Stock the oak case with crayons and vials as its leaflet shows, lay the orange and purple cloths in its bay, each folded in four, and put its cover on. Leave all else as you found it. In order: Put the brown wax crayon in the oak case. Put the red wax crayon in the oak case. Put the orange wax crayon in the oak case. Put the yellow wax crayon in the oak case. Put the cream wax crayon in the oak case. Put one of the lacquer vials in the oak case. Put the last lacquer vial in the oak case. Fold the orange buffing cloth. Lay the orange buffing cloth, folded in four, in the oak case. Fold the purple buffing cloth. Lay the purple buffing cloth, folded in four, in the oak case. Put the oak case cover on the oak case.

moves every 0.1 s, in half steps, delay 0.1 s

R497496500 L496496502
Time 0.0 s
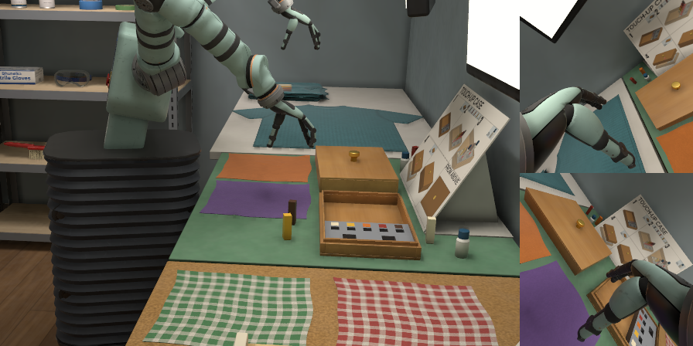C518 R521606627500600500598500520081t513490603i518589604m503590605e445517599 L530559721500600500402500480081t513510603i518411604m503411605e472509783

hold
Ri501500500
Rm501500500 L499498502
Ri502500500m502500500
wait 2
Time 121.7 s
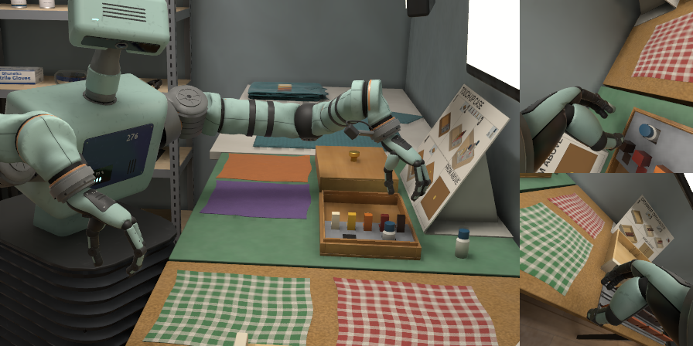C518 R451608463500600500595500468044t513511604i520567605m505568605e354560467 L580614556498600500413498549036t513485604i520436606m506436606e532595632

L588522479
L588522479
L584522481
L568516484
L547510489
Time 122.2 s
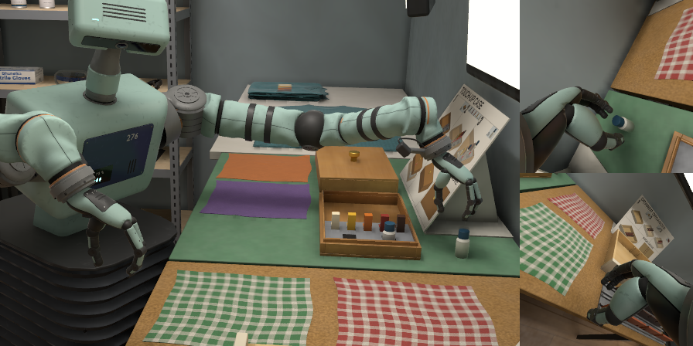C518 R451608463500600500595500468044t513511604i520567605m505568605e354559467 L603621551498600500413498549036t513485604i520436606m506436606e532594613

L522504496
L504498501
hold
hold
L496516502
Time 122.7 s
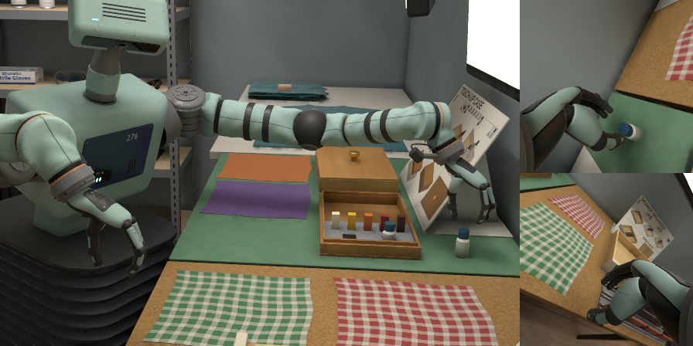C518 R451608463500600500595500468044t513511604i520567605m505568605e354559467 L606621550500600500413499549036t513485604i520436606m506436606e532592609

L495534504
L495540504
L498534503
L498518503
hold
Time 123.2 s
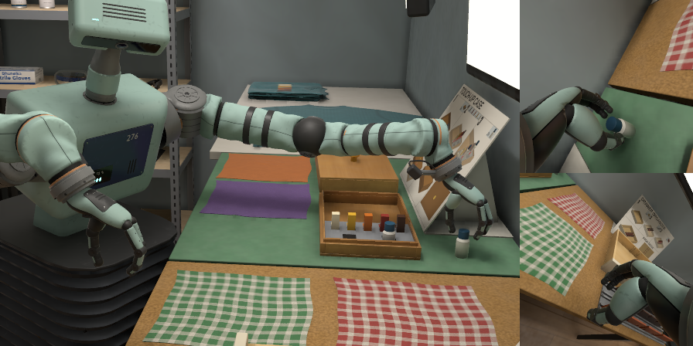C518 R451608463500600500595500468044t513511604i520567605m505568605e354559467 L606630550500600500413500549036t513485604i520436606m506436606e531597611

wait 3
Lt500495500i500507499m499506499
hold
Li500506500m500506500
Lt500496500i500505500m500505500
Li500505500m500504500
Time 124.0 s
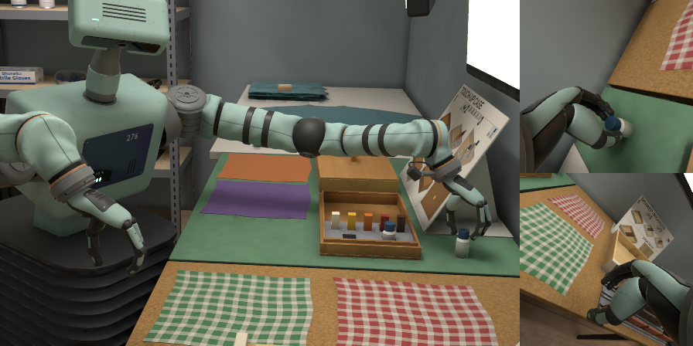C518 R451608463500600500595500468044t513511604i520567605m505568605e354559467 L606630550500600500413500549025t513480604i520443605m505442605e531597611

Lt500497500i500506500m500505500
Lt500497500i500505500m500505500
Lt500496500i500505500m500505500
Lt500501500i500500499m500505500
Lm500505500
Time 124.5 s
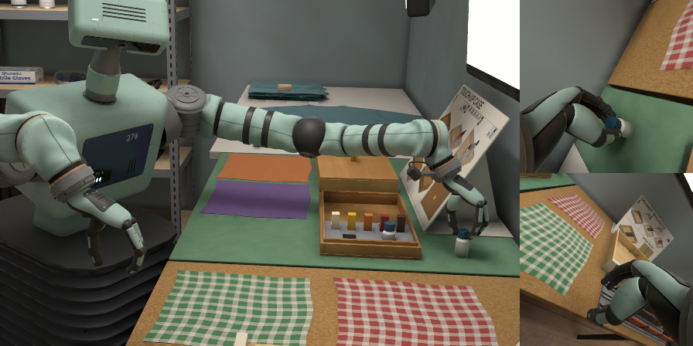C518 R451608463500600500595500468044t513511604i520567605m505568605e354559467 L606630550500600500413500549016t513478604i520449606m505449605e531597611

Lt500496499i499503499m500501499
Lt501490498i499506499m500501498
Lt500491499i499505500m500500499
Lm500502499
L496482502t501493498
